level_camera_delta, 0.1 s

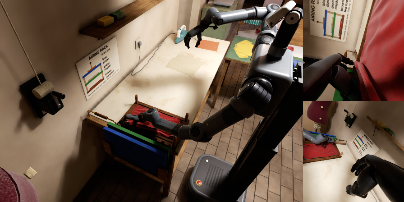R 282 625 1206, 0 100 0, -99 0 -12, 40, tips 17 19 124, 26 75 125, 6 75 125, -15 75 121. L -172 1000 796, -56 73 -39, 77 28 -57, 70, tips 17 13 122, 29 -104 124, 6 -44 75, -13 -40 66. Base. Camera 1885, 0 69 73, 100 0 0

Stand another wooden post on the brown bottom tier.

R500500500500500500501t500500500i500500500r500500500 L499501500500500500501t500500500i500499500m500500500r500499500 B500500500
